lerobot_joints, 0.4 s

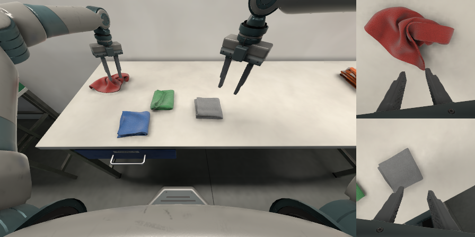R joints 125 41 -110 114 -65 84 -74, 519 -202 990, 0 0 -100, -63 -77 0, 55. L joints 109 30 -121 58 112 -90 63, 736 359 898, -12 9 -99, 65 -75 -15, 45. Torso joints 570. Base. Head 0 52. Camera 131 0 1288, 61 0 -79, 0 -100 0
{"right_j1.pos": 125.4, "right_j2.pos": 41.4, "right_j3.pos": -110.3, "right_j4.pos": 114.4, "right_j5.pos": -64.7, "right_j6.pos": 83.6, "right_j7.pos": -73.7, "right_grip.pos": 43, "left_j1.pos": 108.7, "left_j2.pos": 30.2, "left_j3.pos": -120.7, "left_j4.pos": 58.1, "left_j5.pos": 112.3, "left_j6.pos": -89.7, "left_j7.pos": 62.8, "left_grip.pos": 35, "t1.pos": 570.2, "forward.pos": 0.0, "left.pos": 0.0, "turn_left.pos": 0.0, "pan.pos": 0.0, "tilt.pos": 52.0}

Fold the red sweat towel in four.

{"right_j1.pos": 125.4, "right_j2.pos": 41.4, "right_j3.pos": -110.2, "right_j4.pos": 114.4, "right_j5.pos": -64.7, "right_j6.pos": 83.6, "right_j7.pos": -73.8, "right_grip.pos": 43, "left_j1.pos": 107.2, "left_j2.pos": 27.2, "left_j3.pos": -122.5, "left_j4.pos": 52.9, "left_j5.pos": 114.4, "left_j6.pos": -89.8, "left_j7.pos": 74.4, "left_grip.pos": 35, "t1.pos": 570.0, "forward.pos": 0.0, "left.pos": 0.2, "turn_left.pos": 0.0, "pan.pos": -0.1, "tilt.pos": 52.0}
